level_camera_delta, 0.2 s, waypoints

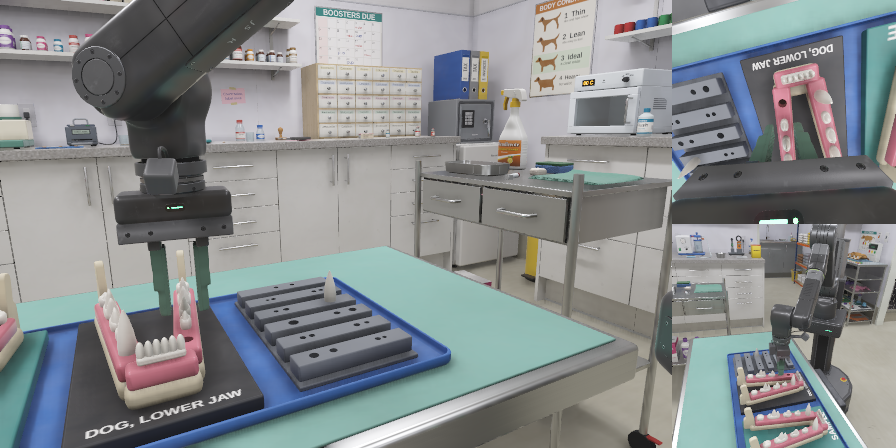R -170 180 462, 0 100 0, -94 0 -33, 28. Base. Camera 269, 0 21 98, 100 2 0

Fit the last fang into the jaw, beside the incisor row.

R512478511500513500500 B500500500
